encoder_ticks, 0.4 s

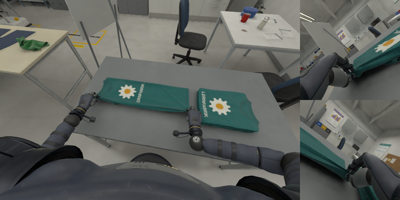R joints 31 49 -94 110 -50 -74 114, 463 -187 845, 63 -2 -78, 77 -2 63, 1, tips 16 43 123, 20 60 126, 4 58 126, -12 51 122, -27 53 109. L joints -24 37 7 93 -20 6 56, 478 437 844, 64 -1 -77, -77 2 -64, 1, tips 18 -43 123, 24 -58 126, 5 -59 127, -13 -52 122, -27 -52 109. Torso joints 783. Base. Head 8 57. Camera 119 10 1480, 53 8 -84, 15 -99 0
2403,2600,980,3296,1476,1205,3342,1,16,43,123,20,60,126,4,58,126,-12,51,122,-27,53,109,1781,2464,2129,3105,1824,2120,2685,1,18,-43,123,24,-58,126,5,-59,127,-13,-52,122,-27,-52,109,783,0,0,2048,2144,2700

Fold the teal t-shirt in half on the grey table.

2382,2584,956,3269,1423,1171,3378,0,19,69,109,20,39,118,4,48,121,-12,52,122,-27,53,109,1768,2408,2166,3082,1795,2182,2662,0,19,-69,110,20,-40,118,5,-47,121,-13,-52,122,-27,-52,109,783,0,0,2048,2144,2700
